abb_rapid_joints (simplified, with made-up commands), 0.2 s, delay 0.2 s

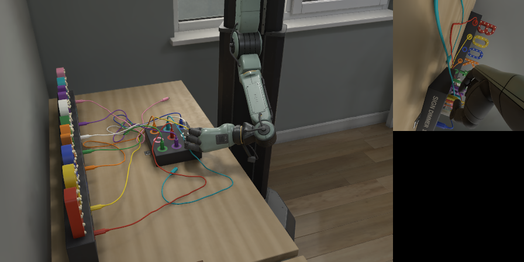R joints -24 -4 63 -71 -104 49, 320 -132 80, -55 -79 -28, 80 -59 10, 11, tips 22 35 129, 23 77 131, 8 53 89, -14 48 80. Torso joints 826. Base. Camera 1432 187 840, -82 -22 -53, -26 97 -1
MoveAbsJ [-24.5,-3.6,63.4,-70.7,-103.7,48.7], v10, fine, tool0;
g_MoveTo 10.8;
Set_thumb [22.4,35.2,129.2];
Set_index [23.3,77.3,130.7];
Set_middle [8.3,52.9,89.4];
Set_ring [-13.6,48.5,79.8];
Set_torso [826.5];
Set_base [0.0,0.0,0.0];

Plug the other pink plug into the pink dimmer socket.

MoveAbsJ [-26.0,-3.8,68.4,-71.0,-106.7,44.5], v100, fine, tool0;
g_MoveTo 10.6;
Set_thumb [22.5,35.2,129.4];
Set_index [22.5,77.5,130.3];
Set_middle [8.3,53.0,89.6];
Set_ring [-13.6,48.5,79.9];
